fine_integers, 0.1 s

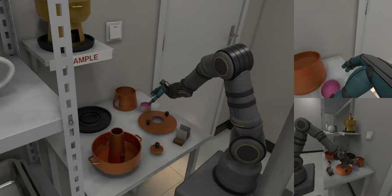R 547 -89 875, 56 43 -71, 61 -79 0, 74, tips 13 -4 105, 18 82 105, 3 83 106. Base. Camera -100 656 1427, 59 -64 -49, -71 -70 7
54728,-8888,87506,-25515,-8729,-10516,7395,1298,-412,10462,1768,8228,10550,344,8259,10561,0,0,0

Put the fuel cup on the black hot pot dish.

55222,-8495,86396,-25578,-8629,-10546,7390,1306,-402,10465,1763,8231,10567,350,8227,10556,6,-2,0
